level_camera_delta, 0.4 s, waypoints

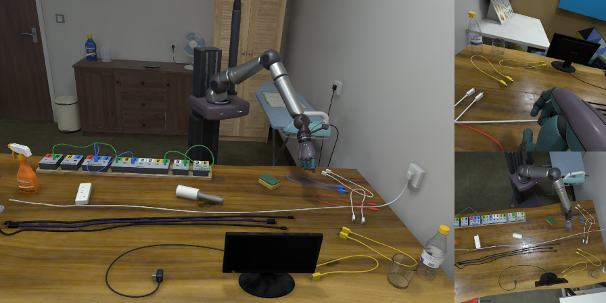R 454 734 1381, 37 92 -10, -23 -2 -97, 12, tips 18 28 107, 18 66 108, 6 44 74, -10 40 66, -21 39 60. Base. Camera 1647, 3 43 90, 100 -7 0

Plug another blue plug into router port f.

R502502498500500500501t499500500i500500500m499500500r500500501l500500500 B503499500
